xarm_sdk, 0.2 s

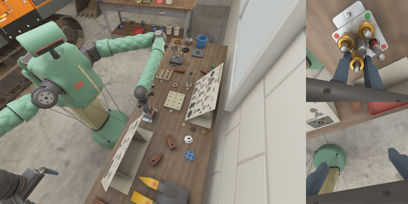R 507 -580 359, 0 0 -100, 0 -100 0, 110. L 629 34 101, 0 0 -100, 75 -67 0, 24. Base. Camera 968 -386 984, -30 48 -83, 90 42 -8
right.set_servo_cartesian([506.6, -579.9, 359.0, -179.8, 0.2, 0.0])
right.set_gripper_position(850)
left.set_servo_cartesian([628.5, 34.4, 100.5, 180.0, -0.4, 48.2])
left.set_gripper_position(186)
base.move(0.0, 0.0, 0.0)

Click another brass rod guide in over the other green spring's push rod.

right.set_servo_cartesian([506.1, -579.8, 359.2, -179.8, 0.2, 0.0])
left.set_servo_cartesian([628.7, 34.9, 90.6, 179.9, -0.4, 48.2])
left.set_gripper_position(2)
